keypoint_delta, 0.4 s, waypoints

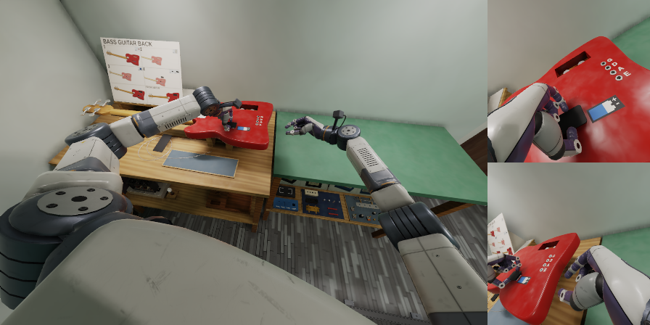R 193 472 532, -91 41 7, 8 0 100, 10, tips 15 29 125, 16 65 125, 6 44 74, -10 40 66, -21 39 59. L -63 494 587, 16 99 1, -16 4 -99, 18, tips 17 -23 107, 17 -68 109, 6 -44 65, -10 -42 57, -22 -41 52. Base. Head 26 53. Camera 1440, 0 80 60, 100 0 0

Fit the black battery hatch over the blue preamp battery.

R500500500500500496501500505t500500500i499500501m500500500r500500500l500500500 L499504500504500515499501485t499498499i500504498m500500500r500501501l500500500 B500500500 E499500
